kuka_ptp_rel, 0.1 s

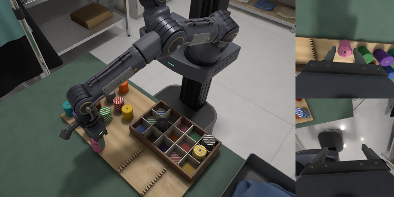R joints -10 -14 -13 121 -24 73 5, 281 -301 261, 0 0 -100, 0 -100 0, 110. L joints -6 71 -8 39 -13 72 12, 673 168 67, 0 0 -100, 8 -100 0, 57. Torso joints 501. Base. Camera 806 611 780, -43 -49 -76, -75 66 -1

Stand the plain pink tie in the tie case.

L: PTP_REL {A1 -0.03, A2 -0.03, A3 -0.01, A4 0.07, A5 -0.01, A6 0.00, A7 0.03}
L: GRIP(39.7)
